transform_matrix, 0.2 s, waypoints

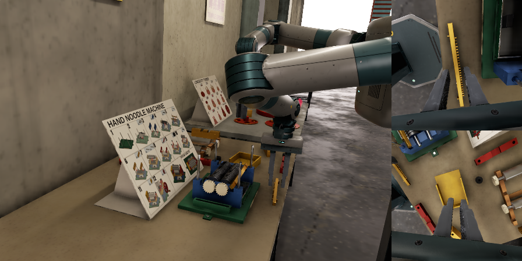R 486 -249 213, -1 0 -100, 67 -74 -1, 14. L 356 -32 36, -1 -1 -100, 99 -16 0, 30. Base. Camera 539 984 483, 10 -96 -27, -99 -11 5
right matrix: 0.744 0.668 -0.007 0.486 0.668 -0.744 0.002 -0.249 -0.004 -0.006 -1.000 0.213; gripper: 0.014
left matrix: 0.164 0.986 -0.005 0.356 0.986 -0.164 -0.009 -0.032 -0.010 -0.003 -1.000 0.036; gripper: 0.030
base: 0.000 0.000 0.000

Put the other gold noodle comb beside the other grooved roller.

right matrix: 0.735 0.678 0.000 0.485 0.678 -0.735 -0.001 -0.250 -0.001 0.000 -1.000 0.213
left matrix: 0.166 0.986 -0.003 0.357 0.986 -0.166 -0.009 -0.030 -0.010 -0.001 -1.000 0.020
base: 0.000 0.000 0.001
